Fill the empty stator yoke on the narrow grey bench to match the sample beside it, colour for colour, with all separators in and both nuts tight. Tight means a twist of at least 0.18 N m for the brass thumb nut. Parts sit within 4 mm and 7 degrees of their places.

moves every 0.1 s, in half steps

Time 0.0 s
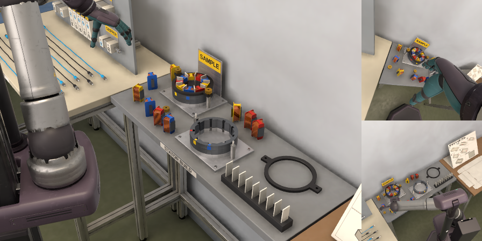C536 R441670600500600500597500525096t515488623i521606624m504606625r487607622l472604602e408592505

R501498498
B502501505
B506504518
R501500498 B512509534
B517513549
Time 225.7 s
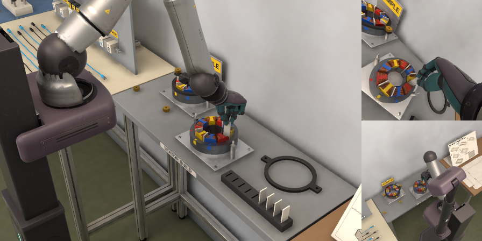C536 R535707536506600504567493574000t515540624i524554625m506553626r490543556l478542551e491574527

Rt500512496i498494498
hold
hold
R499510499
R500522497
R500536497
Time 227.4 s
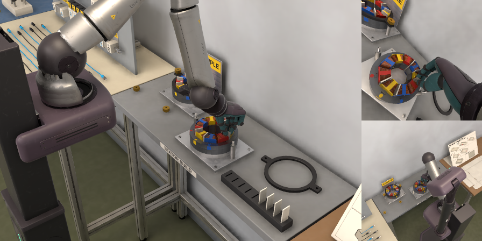C536 R536716536507600504567493574000t515539625i523555625m506554626r490543556l478542551e497584530

Rt500493500i500507500m500508500r500499502l500499501
Rt500492500m500507500r501497503l501498505
Rt500492500i500503500m500503499r500498506l500499503
Rt500492501r500499504l501499505
R497492497t500493501m500499500r500500503l500499504
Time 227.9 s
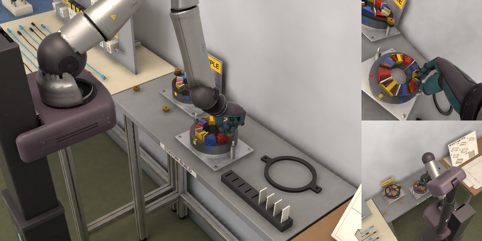C536 R536716536507600504567493574012t515534623i523561625m506561625r490540561l478540555e497584530

R497472497r500500502
R504458477500486500500r500500502l500499502e490468475
R518452444500464500500t500500501r500500502e507472447
R532464405499440501500t500503500r500500502l501500501e531496426
R543480372497422503500t500504500r500500502e551526417
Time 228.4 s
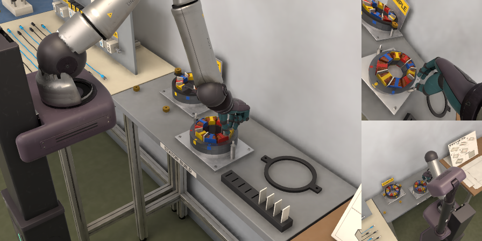C536 R537710531507600504557493582016t515529625i523561625m506561625r490540564l478539559e497579523

R546494353496410504500
R545498345497404506500
R544500343497404506500
R544500343499404504500
R543502348502406504500
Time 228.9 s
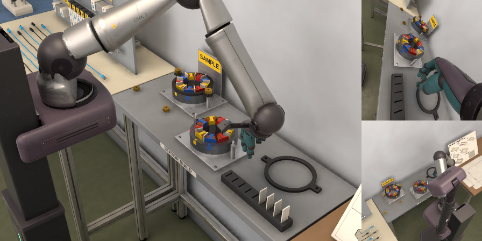C536 R548708498501600505487495599013t515533624i523561625m506561625r490540566l479539559e510593506

R542502355502410504500
R533516382502426504500
R523540424501452501500
R509556463500474500500
R504560487
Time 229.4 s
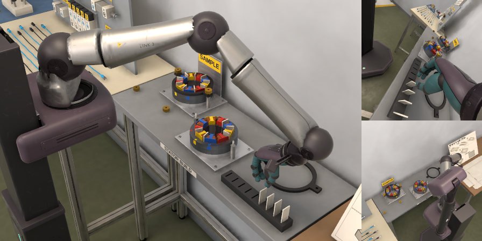C536 R555714475496600506442493581013t515533624i523561625m506560625r490540566l479539559e517614491

R500544497
R497526500
hold
hold
R499498501
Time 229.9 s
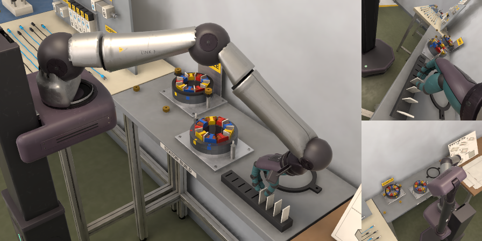C536 R555720475496600506441493580013t515533624i523561625m506560625r490540566l479539559e517619490

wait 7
R496498502
hold
hold
hold
Rt500505500i501495500m500495500
hold
Rt500505500i500495500m500495500
